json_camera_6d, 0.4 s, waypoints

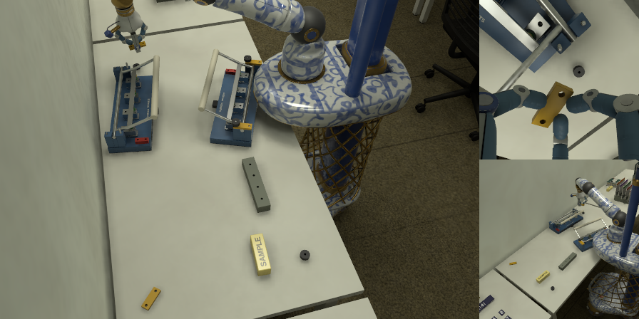R -373 -412 1612, 3 54 84, -37 -78 51, 22, tips 0 -24 133, 14 10 132, -13 10 132. Base. Camera 1158, 0 -62 -78
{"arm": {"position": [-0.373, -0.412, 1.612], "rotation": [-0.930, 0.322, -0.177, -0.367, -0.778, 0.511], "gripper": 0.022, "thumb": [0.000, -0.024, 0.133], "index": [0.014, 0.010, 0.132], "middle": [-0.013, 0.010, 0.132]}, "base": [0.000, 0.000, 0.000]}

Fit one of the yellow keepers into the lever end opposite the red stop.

{"arm": {"position": [-0.431, -0.368, 1.617], "rotation": [-0.992, 0.116, -0.045, -0.122, -0.842, 0.525], "gripper": 0.007, "thumb": [0.000, -0.018, 0.129], "index": [0.015, 0.005, 0.131], "middle": [-0.013, 0.004, 0.130]}, "base": [0.000, -0.001, 0.000]}
